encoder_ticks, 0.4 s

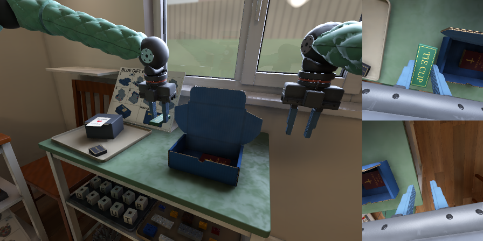R joints 108 59 -101 92 99 -94 24, 819 -454 931, 0 1 -100, 15 -99 -1, 32. L joints 117 21 -111 103 104 -74 83, 743 -54 906, 13 3 -99, 12 -99 -1, 34. Torso joints 466. Base. Camera 306 -401 1121, 80 48 -37, 52 -85 2
3276,2718,902,3092,3176,980,2321,32,3379,2283,780,3217,3234,1210,2998,34,466,0,0,2048

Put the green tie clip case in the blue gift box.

3277,2717,902,3093,3176,979,2322,32,3352,2168,794,3103,3252,1206,3016,22,465,0,0,2048
